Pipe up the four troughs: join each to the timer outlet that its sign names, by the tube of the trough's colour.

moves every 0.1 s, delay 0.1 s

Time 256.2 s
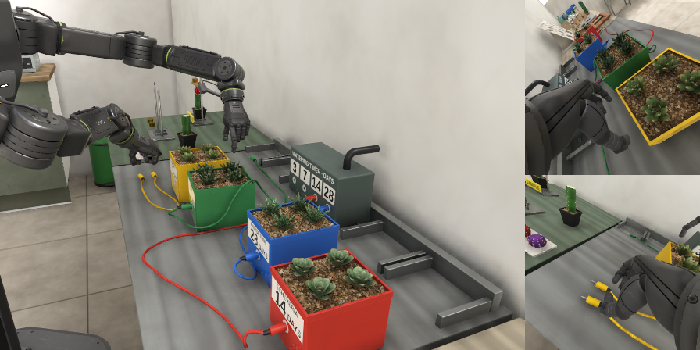C523 R416605527482593531586500550011t514523591i515556591m506537562r492534556l482533550e397554426 L479587518488599507464489593045t512500601i513422602m505464563r492466555l482467550e409529562

R507511504500501500500e490515508
R511517506e486519512
R512519506e485518514 L499499499
R511520505e487514513
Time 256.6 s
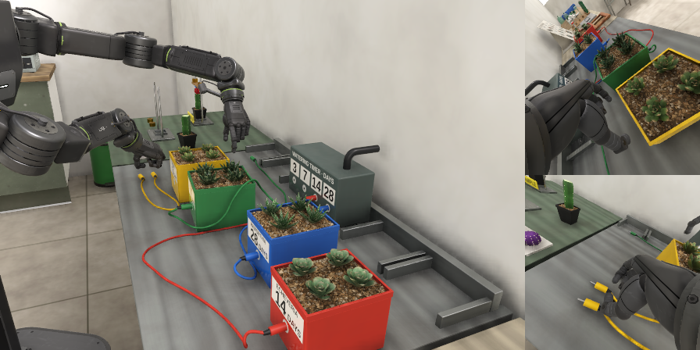C523 R419610529482593531587500550011t514523591i515556591m506537562r492534556l482533550e394558429 L479587518488599507464489593045t512500601i513422602m505464563r492466555l482467550e409529562

R508520503e487513512
R505518500e488512508
R503515498500501499500e490511505 L498499499
R501510497e493507503
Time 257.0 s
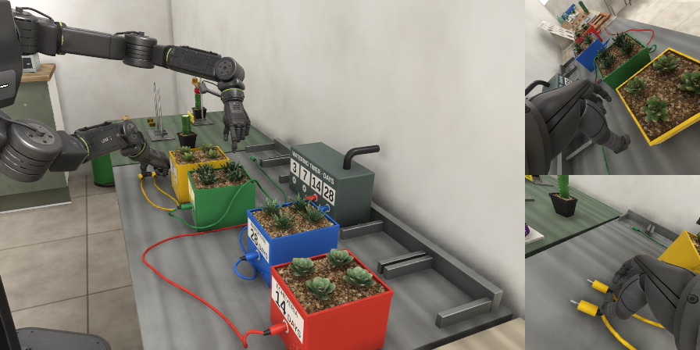C523 R422617530482593531587500550011t514523591i515556591m506537562r492534556l482533550e389563432 L479587518488599507464489593045t512500601i513422602m505464563r492466555l482467550e409529562

R499507498
hold
hold
hold
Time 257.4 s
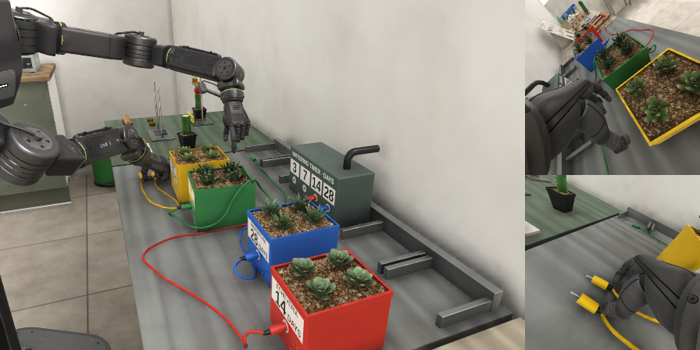C523 R423619530483593531587500549011t514523591i515556591m506537562r492534556l482533550e387565433 L479587518488599507464489593045t512500601i513422602m505464563r492466555l482467550e409529562

Rt500503500i500497500
Rt500505500i500495500
hold
R499499500i500495500
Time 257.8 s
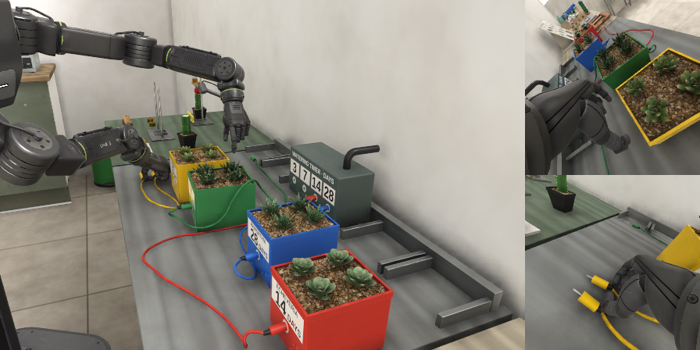C523 R423619530483593531587500549006t514526591i515553592m506537562r492534556l482533550e387565433 L479587518488599507464489593045t512500601i513422602m505464563r492466555l482467550e409529562

Ri500495500
Rt500501500i500495500
Rt500502500i500495500
Rt500503500i500495500
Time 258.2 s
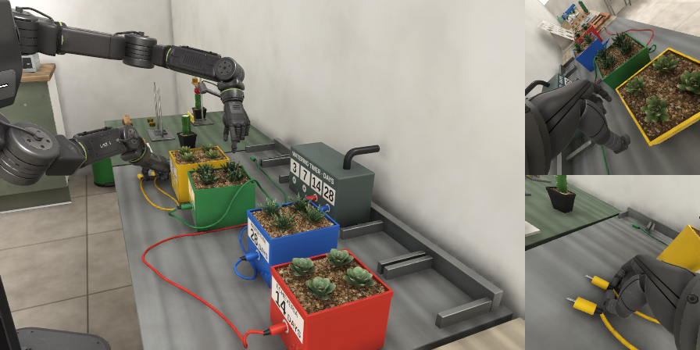C523 R423619530483593531587500549001t514528591i515547592m506537562r492534556l482533550e387565433 L479587518488599507464489593045t512500601i513422602m505464563r492466555l482467550e409529562

Rt500504500i500499500
Rt500505499i500501499
Rt501503498i501496498
Rt502506496i502491496m500500498r500500498l500500498
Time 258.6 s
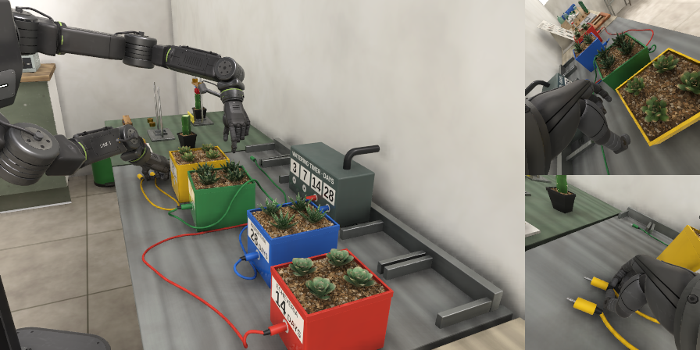C523 R423619530483593531587500549000t514530591i515547592m506537562r492534556l482533550e387565433 L479587518488599507464489593045t512500601i513422602m505464563r492466555l482467550e409529562

R499499499t502509494i502488493m500500497
Rt502510494i502489493r500500497
Rm500500497l500500498
Ri501490494m500500497r500500498
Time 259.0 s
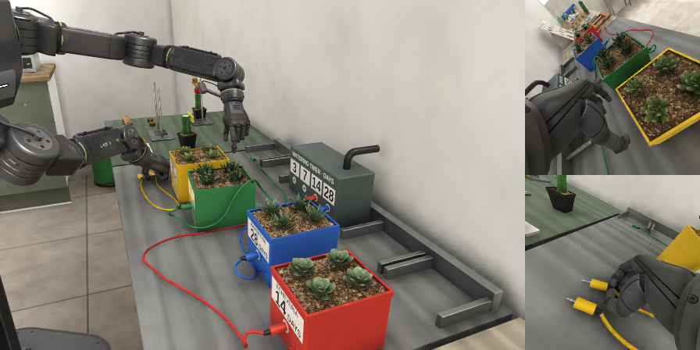C523 R423619530483593531587500549000t514530590i516544591m506537560r492534553l482533548e387565433 L479587518488599507464489593045t512500601i513422602m505464563r492466555l482467550e409529562

Rt502510495r500500498l501500498
Rm500500497r500500498l501500498
hold
Rm500500497r500500498l500500498
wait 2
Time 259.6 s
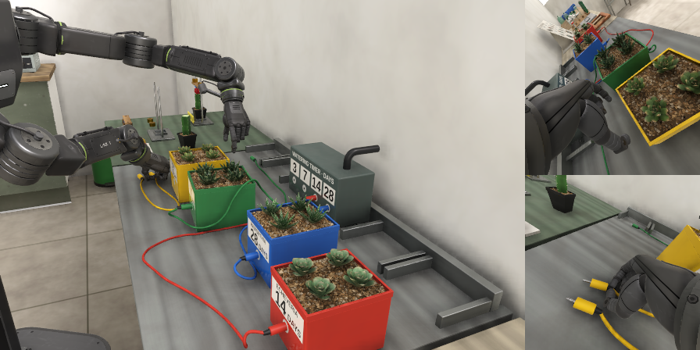C523 R423619530483593531587500549000t514530590i516544592m506537555r492534550l483533545e387565433 L479587518488599507464489593045t512500601i513422602m505464563r492466555l482467550e409529562

R497494498t503517490i504484489m500501499r500501499l500501499
R494487497500501501500t505525482i506478480
R488479495500504503500t505527479i506477477r500501499
R482473493500508505500i506477478r499501499l500501499
